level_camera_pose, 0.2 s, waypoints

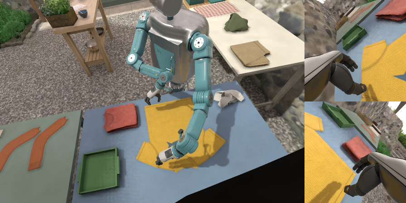R -90 857 639, 0 100 0, -96 0 -26, 52, tips 15 14 124, 21 80 125, 4 80 125. L -23 857 238, 0 100 0, 96 0 26, 52, tips 15 -14 124, 21 -80 125, 4 -80 125. Base. Camera 938, -10 80 60, 99 12 0
R478714410500600500404500474052t500500500i500500500m500500500 L494714310500600500596500526052t500500500i500500500m500500500 B500500500

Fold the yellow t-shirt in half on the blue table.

R478719410500600500404500474052i500501500 L494719310500600501596500526052i500499500
